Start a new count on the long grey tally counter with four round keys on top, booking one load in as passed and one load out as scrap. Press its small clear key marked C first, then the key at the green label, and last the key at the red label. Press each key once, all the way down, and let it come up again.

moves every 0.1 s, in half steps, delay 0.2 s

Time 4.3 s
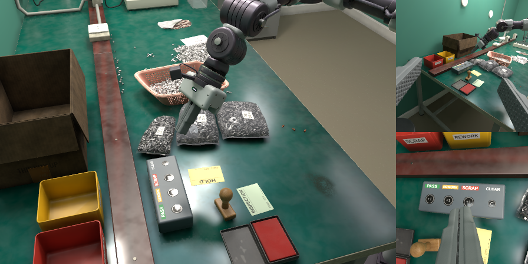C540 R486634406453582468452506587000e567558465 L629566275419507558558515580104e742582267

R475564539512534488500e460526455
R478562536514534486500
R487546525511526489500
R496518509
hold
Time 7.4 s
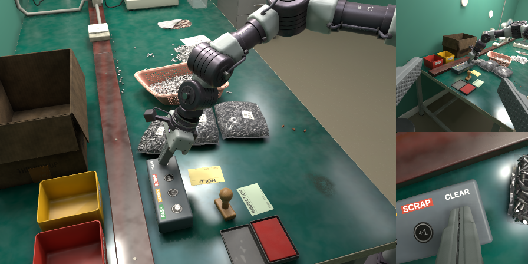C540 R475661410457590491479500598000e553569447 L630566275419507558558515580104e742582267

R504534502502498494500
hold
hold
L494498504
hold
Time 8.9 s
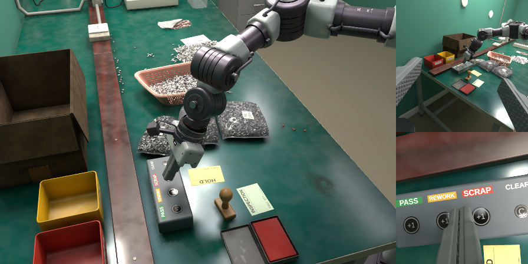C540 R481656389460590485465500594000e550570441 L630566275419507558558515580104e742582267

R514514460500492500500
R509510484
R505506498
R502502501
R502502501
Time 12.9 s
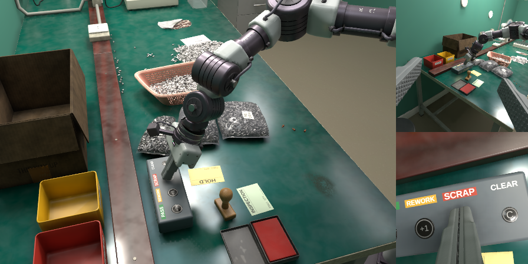C540 R479661397458590487470500596000e551570443 L631566275419507558558515580104e741582267

R537404511495500517540e534468564
R556410517493500521540e547470574
R566424519494500519540
R574442520495500517540
R578454522493500517540
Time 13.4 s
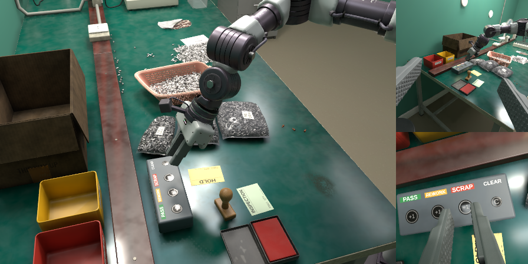C540 R487642400448584484470500596032e561562460 L630566275419507558558515580104e742582267

R583462524493500517540
R583468524494500515540
R555480514497498507540
hold
hold
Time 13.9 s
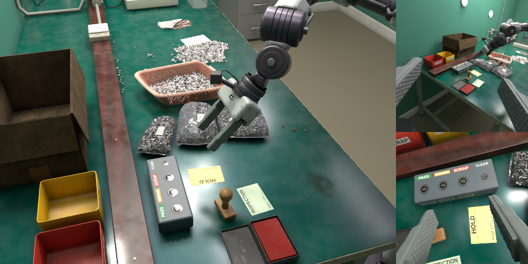C540 R508631405436574480471500596077e577555474 L629566275419507558558515580104e741582267

R500502500
hold
hold
hold
hold
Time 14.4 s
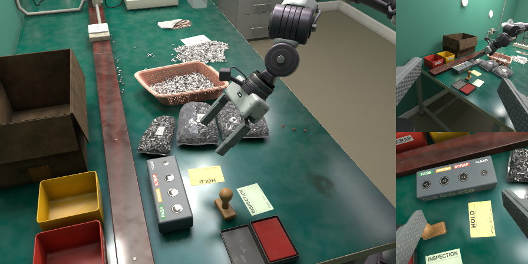C540 R508631405436574480470500595103e577555474 L629566275419507558558515580104e741582267

R500500500
hold
hold
hold
hold
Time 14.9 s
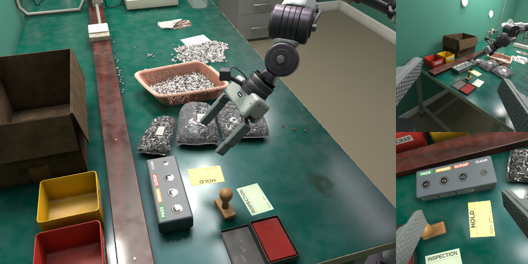C540 R508631405436575480470500595103e577555474 L629566275419507558558515580104e741582267

hold
hold
hold
hold
hold
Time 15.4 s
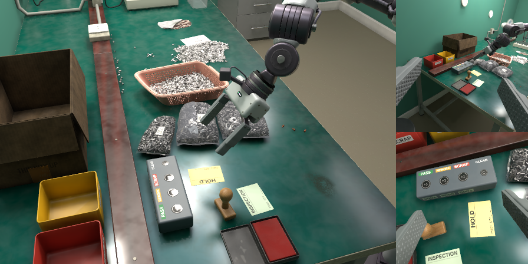C540 R508631405436575480470500595103e577555474 L629566275419507558558515580104e741582267

hold
hold
hold
hold
hold
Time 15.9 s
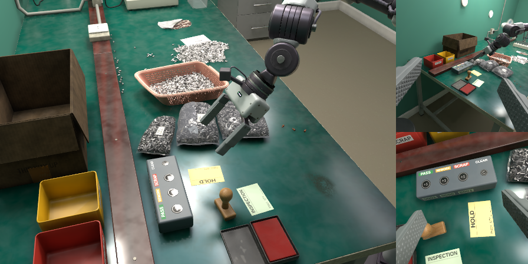C540 R508631405436575480470500595103e577555474 L629566275419507558558515580104e741582267

done
